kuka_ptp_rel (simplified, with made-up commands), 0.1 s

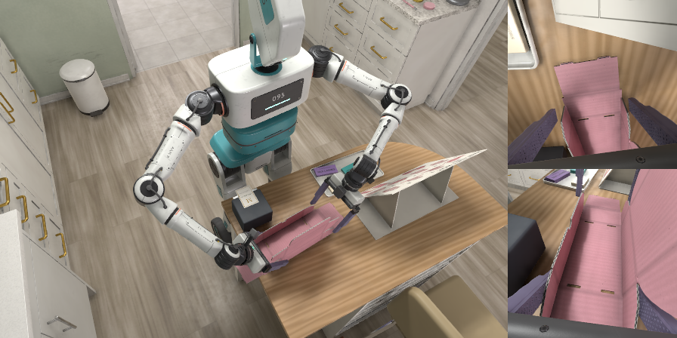R joints 68 58 -96 85 -49 53 -90, 454 -191 19, -3 71 -70, 100 4 0, 116. L joints 78 36 -97 98 92 -56 149, 450 40 43, -1 -43 -90, 100 0 -1, 127. Torso joints 394. Base. Camera 834 -520 1183, -50 31 -81, 52 85 1

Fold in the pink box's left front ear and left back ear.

R: PTP_REL {A1 -0.22, A2 0.00, A3 0.20, A4 -0.23, A5 0.43, A6 0.17, A7 -0.44}
R: GRIP(113.7)
L: PTP_REL {A1 -0.37, A2 -0.77, A3 -0.05, A4 -0.77, A5 -0.13, A6 0.15, A7 -0.06}
L: GRIP(86.7)
